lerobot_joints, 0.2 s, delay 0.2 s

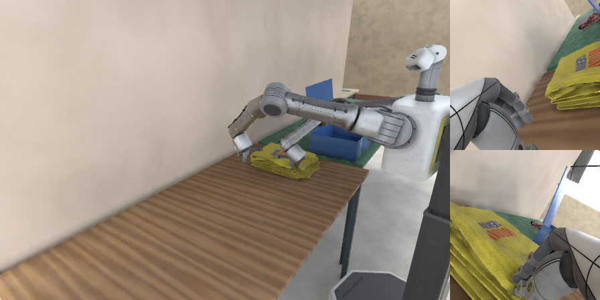R joints 90 -4 -97 62 -125 115 -36, 585 75 72, 30 -31 -90, 43 -80 42, 0, tips 17 41 135, 26 55 136, 6 57 136, -12 51 131. L joints 97 58 -131 74 -130 -23 -117, 753 283 121, 29 -24 -93, -71 60 -37, 32, tips 15 -26 134, 25 -74 136, 7 -75 135, -11 -75 131. Torso joints 718. Base. Camera -309 1283 741, 72 -59 -36, -64 -77 -2
{"right_j1.pos": 90.4, "right_j2.pos": -3.8, "right_j3.pos": -96.6, "right_j4.pos": 62.0, "right_j5.pos": -125.0, "right_j6.pos": 114.9, "right_j7.pos": -36.0, "right_grip.pos": 0, "right_thumb_x.pos": 16.9, "right_thumb_y.pos": 41.1, "right_thumb_z.pos": 135.3, "right_index_x.pos": 25.5, "right_index_y.pos": 55.1, "right_index_z.pos": 136.0, "right_middle_x.pos": 6.3, "right_middle_y.pos": 57.5, "right_middle_z.pos": 136.0, "right_ring_x.pos": -11.6, "right_ring_y.pos": 51.3, "right_ring_z.pos": 131.1, "left_j1.pos": 97.3, "left_j2.pos": 58.1, "left_j3.pos": -131.4, "left_j4.pos": 73.7, "left_j5.pos": -130.2, "left_j6.pos": -22.8, "left_j7.pos": -117.3, "left_grip.pos": 31, "left_thumb_x.pos": 14.6, "left_thumb_y.pos": -26.5, "left_thumb_z.pos": 134.0, "left_index_x.pos": 24.9, "left_index_y.pos": -74.4, "left_index_z.pos": 135.5, "left_middle_x.pos": 6.6, "left_middle_y.pos": -75.1, "left_middle_z.pos": 135.2, "left_ring_x.pos": -10.9, "left_ring_y.pos": -75.4, "left_ring_z.pos": 131.0, "t1.pos": 718.0, "forward.pos": 0.0, "left.pos": 0.0, "turn_left.pos": 0.0}

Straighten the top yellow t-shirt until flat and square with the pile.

{"right_j1.pos": 91.7, "right_j2.pos": -1.4, "right_j3.pos": -95.3, "right_j4.pos": 65.5, "right_j5.pos": -124.1, "right_j6.pos": 114.4, "right_j7.pos": -35.5, "right_grip.pos": 0, "right_thumb_x.pos": 21.7, "right_thumb_y.pos": 79.3, "right_thumb_z.pos": 116.3, "right_index_x.pos": 19.0, "right_index_y.pos": 33.6, "right_index_z.pos": 125.9, "right_middle_x.pos": 5.9, "right_middle_y.pos": 45.3, "right_middle_z.pos": 129.3, "right_ring_x.pos": -11.6, "right_ring_y.pos": 51.8, "right_ring_z.pos": 130.9, "left_j1.pos": 97.3, "left_j2.pos": 58.2, "left_j3.pos": -131.4, "left_j4.pos": 73.7, "left_j5.pos": -130.2, "left_j6.pos": -22.8, "left_j7.pos": -117.3, "left_grip.pos": 31, "left_thumb_x.pos": 14.2, "left_thumb_y.pos": -26.3, "left_thumb_z.pos": 134.3, "left_index_x.pos": 24.6, "left_index_y.pos": -75.0, "left_index_z.pos": 135.5, "left_middle_x.pos": 6.0, "left_middle_y.pos": -74.9, "left_middle_z.pos": 135.3, "left_ring_x.pos": -11.0, "left_ring_y.pos": -75.4, "left_ring_z.pos": 131.1, "t1.pos": 718.1, "forward.pos": 0.0, "left.pos": 0.1, "turn_left.pos": 0.0}
